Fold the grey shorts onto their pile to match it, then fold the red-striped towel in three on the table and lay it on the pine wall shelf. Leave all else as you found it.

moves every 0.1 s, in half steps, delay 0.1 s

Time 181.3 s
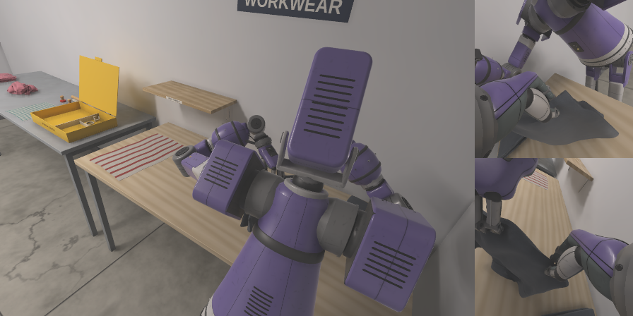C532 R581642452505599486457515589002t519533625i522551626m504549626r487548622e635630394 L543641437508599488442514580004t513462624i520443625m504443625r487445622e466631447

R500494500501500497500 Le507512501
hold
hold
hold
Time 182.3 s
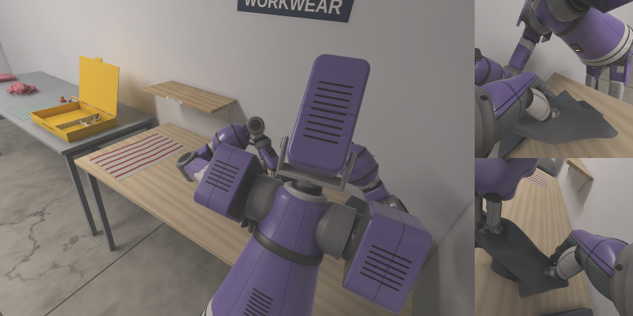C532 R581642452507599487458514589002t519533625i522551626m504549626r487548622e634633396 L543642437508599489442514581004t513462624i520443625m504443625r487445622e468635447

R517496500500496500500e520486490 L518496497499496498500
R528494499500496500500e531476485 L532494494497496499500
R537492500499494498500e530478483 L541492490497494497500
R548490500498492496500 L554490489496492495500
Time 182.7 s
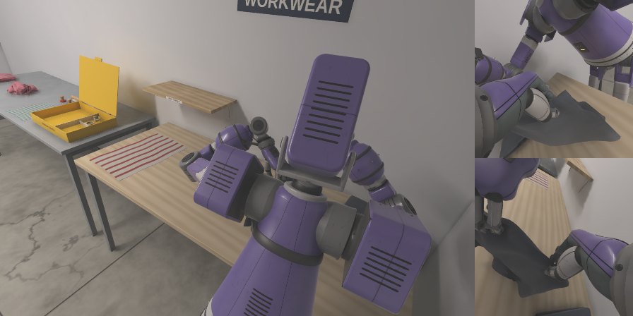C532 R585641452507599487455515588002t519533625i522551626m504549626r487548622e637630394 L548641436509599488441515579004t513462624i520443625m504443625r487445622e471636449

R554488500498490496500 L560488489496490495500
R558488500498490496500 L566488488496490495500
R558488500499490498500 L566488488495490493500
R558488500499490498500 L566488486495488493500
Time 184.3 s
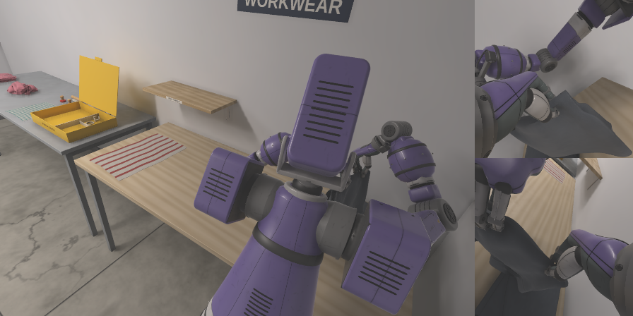C532 R634635452521597489435523573002t520533625i522551626m504549626r487548622e653620381 L603635426528594480426535557004t513462623i520443625m504443625r487445622e514642455

R559496502501494491500 L566498493496494491500
R559496502501494493500 L564496493496494491500
R560498499500494494500 L564498493494494491500
R560498499500494494500 L567498494494494491500
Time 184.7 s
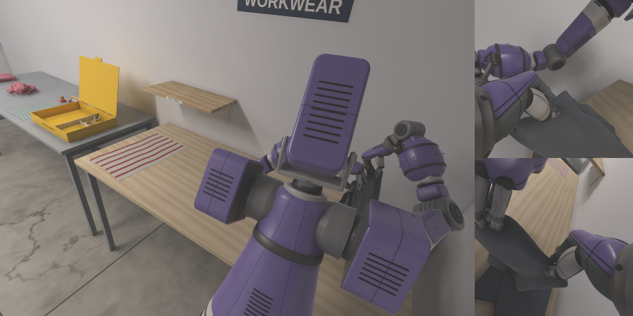C532 R649634452527596491433526569002t520533625i522551626m504549626r487548622e655617379 L620634424536591478426542552004t513461623i520443625m504443625r487445622e526643452

R560498499501494491500 L567498494496492491500
R560498499501494491500 L566498493496492491500
R560498499501494493500 L566500493496494491500
R562500499501494493500 L566500493496494491500
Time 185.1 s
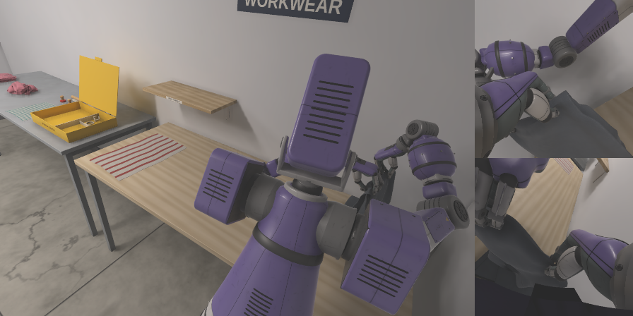C532 R661634452532594492431529567002t520533625i522551626m504549626r487548622e655615378 L632634423541588477426547548004t513461623i520443625m504443625r487445622e533643449

R561500497501494491500 L566498493495494493500
R559498497501494491500 L566498493494494491500
R561498497500494494500 L566500493496494491500
R561502495500496494500 L565504491497494493500e538488482
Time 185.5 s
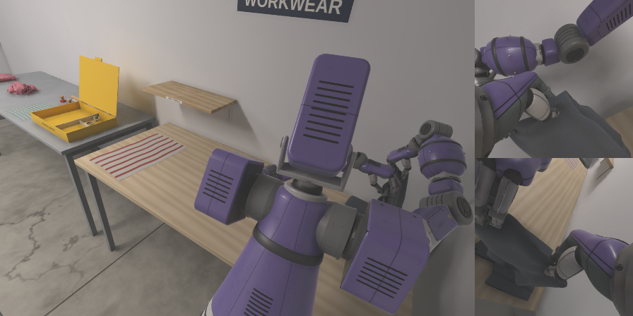C532 R674634451537593494430532564002t520533625i522551626m504549626r487548622e656611379 L647634422547585475427553543004t513461623i520443625m504443625r487445622e543642444

R562504494501496491500 L566504488497494493500e535474490
R562508492501496491500 L566508488497496493500e533466495
R560510493501498493500 L563510491498496494500e532464494
R553512493501498493500 L555512493498496494500e531470492
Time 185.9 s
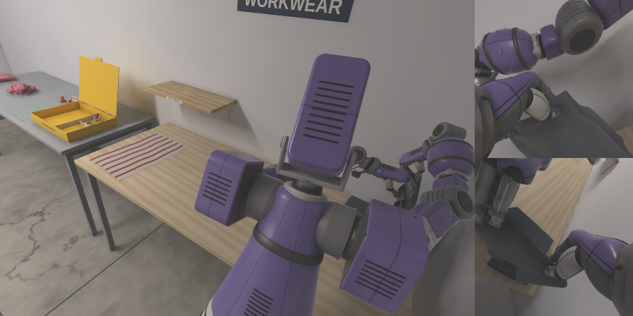C532 R687635450541591495430535562002t520533625i522551626m504549626r487548622e655607380 L661635419551582475428557540004t513461623i520443625m504443625r487445622e551637442

R543508495 L547508494e525476488
R531508496500498496500 L535506495498498496500e521482489
R523504497 L524504495498498496500e514488492
R512502497 L513502499e506494498
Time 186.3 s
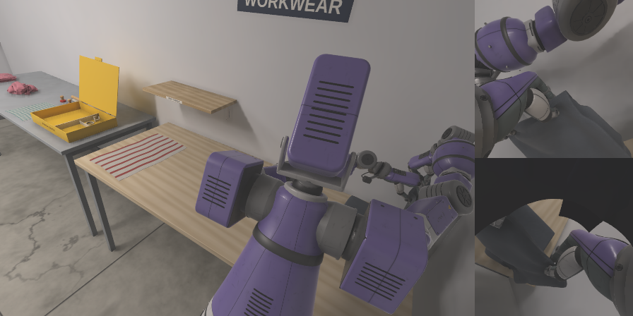C532 R696637449544590496430537561002t520533625i522551626m504549626r487548622e654604382 L670637418554581475429559538004t513461623i520443625m504443625r487445622e557631439

R504500498499500498500
hold
hold
hold
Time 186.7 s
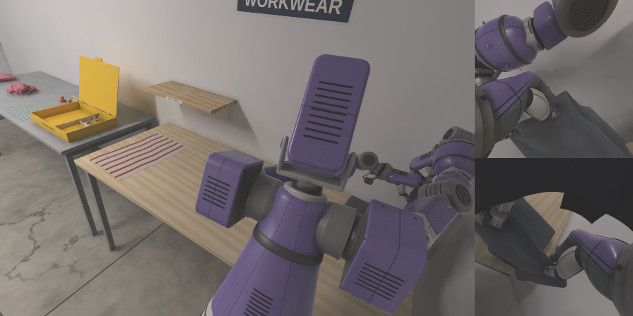C532 R697637449545589496430538561002t520533625i522551626m504549626r487548622e654603382 L671637418554580475429560538004t513461623i520443625m504443625r487445622e558631439

hold
hold
hold
hold
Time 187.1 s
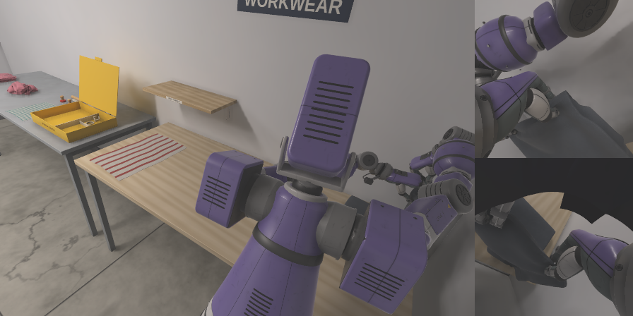C532 R697637449545589496430538561002t520533625i522551626m504549626r487548622e654603382 L671637418554580475429560538004t513461623i520443625m504443625r487445622e558631439

hold
hold
hold
hold
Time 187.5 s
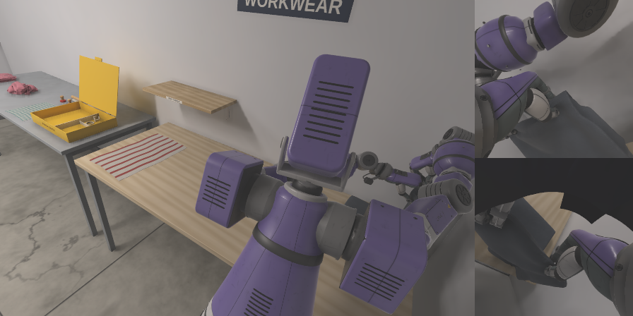C532 R697637449545589496430538561002t520533625i522551626m504549626r487548622e654603382 L671637418554580475429560538004t513461623i520443625m504443625r487445622e558631439

hold
hold
hold
hold
hold
